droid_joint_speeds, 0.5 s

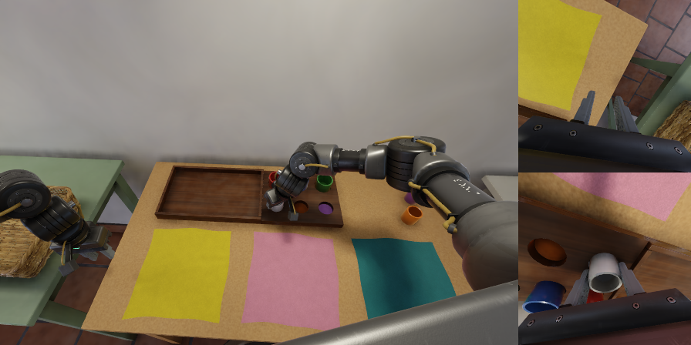R joints 63 27 -94 83 -54 -32 120, 567 -173 828, 30 9 -95, -27 96 0, 49. L joints 72 50 -97 101 -71 -15 134, 460 360 891, 0 0 -100, 9 100 0, 35. Torso joints 854. Base. Head -12 50. Camera 126 -16 1546, 63 -13 -77, -21 -98 0

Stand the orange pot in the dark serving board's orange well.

[0.02, 0.01, 0.02, 0.03, -0.05, 0.00, 0.03, 0.43, 0.00, 0.00, 0.00, 0.00, 0.00, 0.00, 0.00, 0.68, 0.000, 0.000, 0.000, 0.000, 0.00, 0.00]
